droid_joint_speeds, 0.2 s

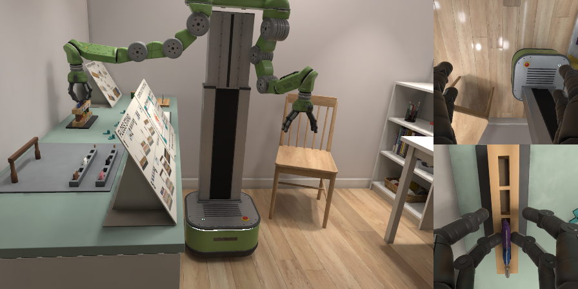R joints 90 45 24 27 133 120 -43, 50 -789 129, -11 3 -99, -1 100 3, 40, tips 18 -28 147, 18 28 147, -18 12 148, -18 -11 147. L joints 20 -35 55 93 60 -148 131, 351 294 81, 0 0 -100, 0 -100 0, 126, tips 18 74 147, 18 -74 147, -18 -74 147, -18 74 147. Torso joints 744. Base. Camera 1786 -316 502, -93 14 -33, 12 99 6

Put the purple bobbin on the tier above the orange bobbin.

[0.14, -0.03, -0.07, 0.06, 0.32, -0.08, -0.06, 0.68, 0.000, 0.000, 0.000, 0.000, 0.000, 0.000, 0.000, 0.000, 0.000, 0.000, 0.000, 0.000, 0.00, 0.00, 0.00, 0.00, 0.00, 0.00, 0.00, 0.00, 0.000, 0.000, 0.000, 0.000, 0.000, 0.000, 0.000, 0.000, 0.000, 0.000, 0.000, 0.000, 0.000, 0.000, 0.000, 0.00]
